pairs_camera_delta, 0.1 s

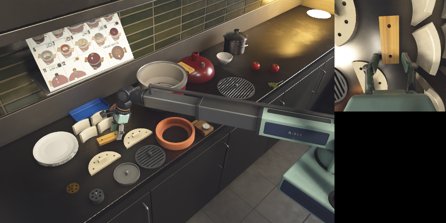R -254 108 1417, -29 83 48, -51 -56 65, 58. Base. Camera 1028, 0 -76 -65

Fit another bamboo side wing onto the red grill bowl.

position x=+0 y=+0 z=+0 grip=-40 | base forward=+0 left=+0 turn_left=+0.0
